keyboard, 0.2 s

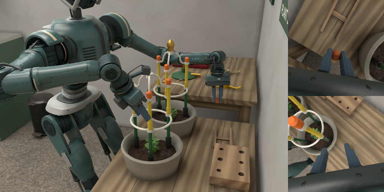R -21 436 799, 40 87 28, 57 0 -82, 40. L 342 616 1259, 1 98 -21, -100 1 -3, 19. Base. Camera 776, -2 42 91, 100 4 0

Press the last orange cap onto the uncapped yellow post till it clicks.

L> a9 r44 s13 q4 x19
